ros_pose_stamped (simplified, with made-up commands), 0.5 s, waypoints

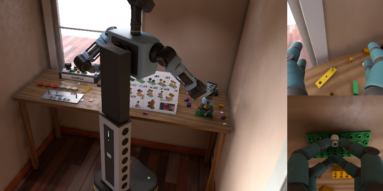R 497 -310 832, 8 7 -99, -52 85 2, 8, tips 19 -12 129, 19 12 130, -19 5 127, -19 -5 127. L 351 364 995, 97 12 -23, 12 -99 -1, 112, tips 19 66 131, 19 -66 131, -19 -66 131, -19 66 131. Base. Camera -1010 -1121 1904, 62 60 -50, 71 -70 5
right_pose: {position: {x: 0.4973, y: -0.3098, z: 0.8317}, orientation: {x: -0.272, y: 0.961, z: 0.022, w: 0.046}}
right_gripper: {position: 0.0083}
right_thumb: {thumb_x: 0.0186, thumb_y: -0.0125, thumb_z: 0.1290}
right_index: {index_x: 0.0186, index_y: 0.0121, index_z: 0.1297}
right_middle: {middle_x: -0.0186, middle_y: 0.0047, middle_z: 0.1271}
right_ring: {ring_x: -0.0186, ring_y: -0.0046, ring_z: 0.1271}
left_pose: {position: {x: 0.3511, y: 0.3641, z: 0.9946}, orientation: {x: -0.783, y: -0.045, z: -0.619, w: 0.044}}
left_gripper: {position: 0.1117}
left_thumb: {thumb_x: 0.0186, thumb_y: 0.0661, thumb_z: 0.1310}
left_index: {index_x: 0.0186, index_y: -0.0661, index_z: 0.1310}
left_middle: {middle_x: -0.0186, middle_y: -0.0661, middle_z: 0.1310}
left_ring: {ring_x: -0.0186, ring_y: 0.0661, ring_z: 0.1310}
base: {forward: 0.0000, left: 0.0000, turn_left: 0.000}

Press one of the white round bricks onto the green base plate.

right_pose: {position: {x: 0.4983, y: -0.3101, z: 0.8341}, orientation: {x: -0.272, y: 0.961, z: 0.022, w: 0.046}}
right_gripper: {position: 0.0000}
right_thumb: {thumb_x: 0.0186, thumb_y: 0.0138, thumb_z: 0.1140}
right_index: {index_x: 0.0186, index_y: -0.0299, index_z: 0.0947}
right_middle: {middle_x: -0.0186, middle_y: -0.0281, middle_z: 0.1000}
right_ring: {ring_x: -0.0186, ring_y: 0.0281, ring_z: 0.1000}
left_pose: {position: {x: 0.3513, y: 0.3638, z: 0.9947}, orientation: {x: -0.783, y: -0.045, z: -0.619, w: 0.043}}
base: {forward: -0.0002, left: 0.0001, turn_left: 0.000}
